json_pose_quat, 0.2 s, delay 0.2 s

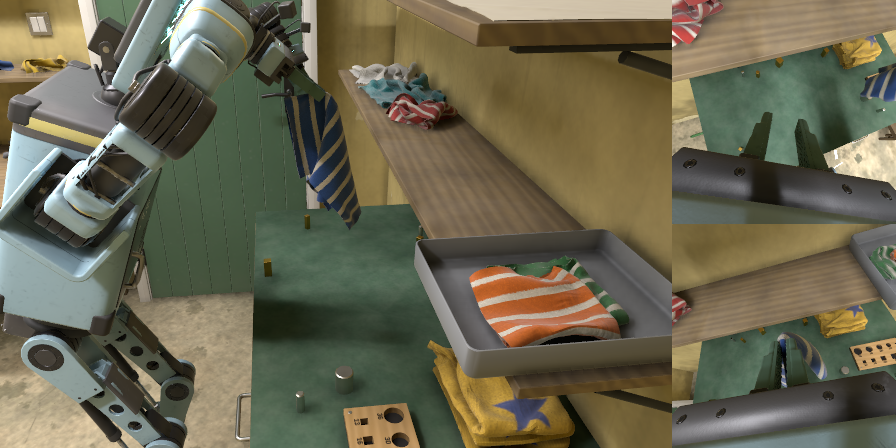R 476 -114 1344, 77 -1 -64, 0 -100 0, 8. L 482 225 1254, 52 -31 -79, -50 -86 0, 30. Base. Camera 401 -1119 1600, 10 88 -47, 99 -11 0
{"right": {"position": [0.476, -0.114, 1.344], "rotation": [0.002, 0.905, -0.001, 0.425], "gripper": 0.008}, "left": {"position": [0.482, 0.225, 1.254], "rotation": [0.085, 0.915, -0.246, 0.309], "gripper": 0.030}, "base": [0.000, 0.000, 0.000]}

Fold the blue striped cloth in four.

{"right": {"position": [0.476, -0.115, 1.346], "rotation": [0.003, 0.905, -0.001, 0.426], "gripper": 0.004}, "left": {"position": [0.482, 0.225, 1.256]}}
